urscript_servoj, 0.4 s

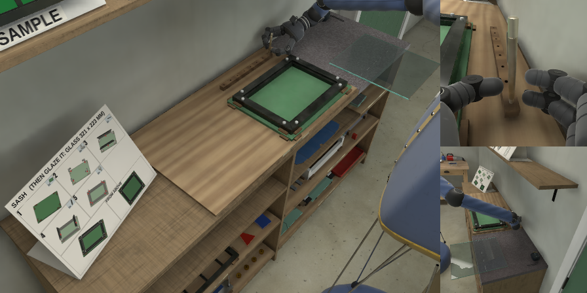R joints 54 61 -72 49 -42 64 110, 848 -624 67, 42 84 -34, 91 -41 10, 24, tips 0 -24 158, 15 23 160, -15 22 160. Torso joints 831. Base. Camera 164 824 1124, 37 -58 -73, -84 -54 0
servoj([0.9356, 1.0604, -1.2631, 0.8624, -0.7405, 1.1107, 1.9266])
rq_move(214)
set_thumb([0.000, -0.024, 0.158])
set_index([0.015, 0.023, 0.160])
set_middle([-0.015, 0.022, 0.160])
set_torso([0.831])
set_base([0.000, 0.000, 0.0000])

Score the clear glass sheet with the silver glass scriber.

servoj([0.8772, 0.9595, -1.2324, 0.6564, -0.6559, 1.4302, 1.9211])
rq_move(213)
set_thumb([0.000, -0.025, 0.159])
set_index([0.015, 0.024, 0.160])
set_middle([-0.015, 0.021, 0.160])
set_base([0.000, 0.000, -0.0002])
